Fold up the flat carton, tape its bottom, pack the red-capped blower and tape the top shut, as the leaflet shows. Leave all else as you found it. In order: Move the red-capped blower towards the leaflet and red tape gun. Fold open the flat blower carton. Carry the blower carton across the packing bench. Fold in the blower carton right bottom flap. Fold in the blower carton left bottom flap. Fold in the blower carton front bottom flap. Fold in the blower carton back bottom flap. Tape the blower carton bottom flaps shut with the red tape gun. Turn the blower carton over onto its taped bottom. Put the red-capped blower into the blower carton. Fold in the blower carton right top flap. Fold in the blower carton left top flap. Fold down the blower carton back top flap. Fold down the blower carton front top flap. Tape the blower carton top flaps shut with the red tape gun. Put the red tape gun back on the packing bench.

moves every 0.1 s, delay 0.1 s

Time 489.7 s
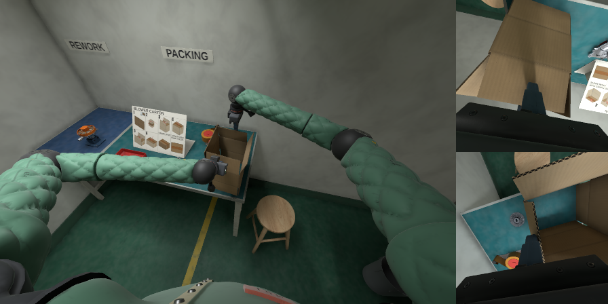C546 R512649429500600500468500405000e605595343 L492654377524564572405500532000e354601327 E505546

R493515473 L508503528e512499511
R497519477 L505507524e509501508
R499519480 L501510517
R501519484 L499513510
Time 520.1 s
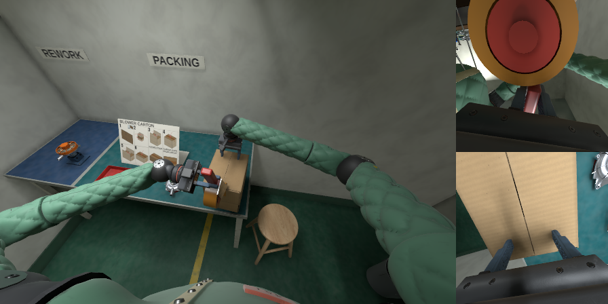C546 R504665397500600500403500526079e613615332 L492622328597500474524467591022e331619281 E505546

hold
hold
hold
R508494495501500508460 L503498509494500502500
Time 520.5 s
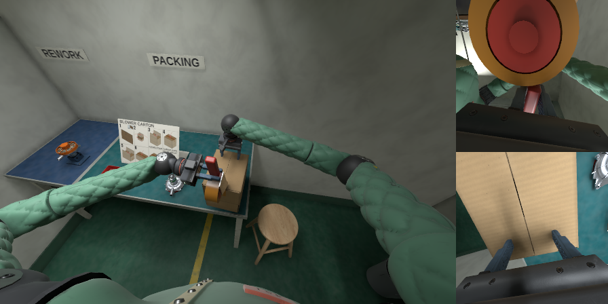C546 R504665397500600500403500526079e613615332 L494620334597500474525478594022e332618285 E505546

R516485492503499516460 L506495521489500503500
R520485490505500520460 L510495528487500504500e513500526
R516491488505500521460 L511496530487499504500e514500526
R513498487505500520460 L510496535487499503500e516501528
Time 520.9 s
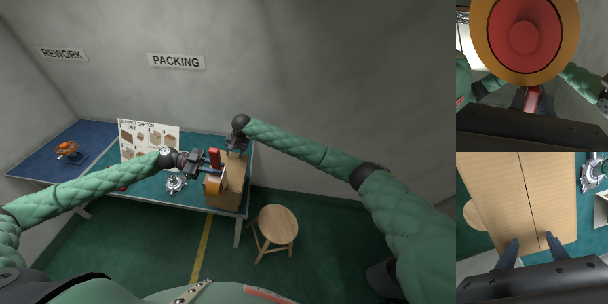C546 R508662395486599504404486525055e625618323 L496618340597500474526487596022e336618291 E505546

R512498487505500520460 L510497540486500503500e520502531
R511498486505500520500 L510499545485500504500e526509530
R512500487505500519500 L512500547485499504500e530515528
R509508490503500514500 L513502548485499504500
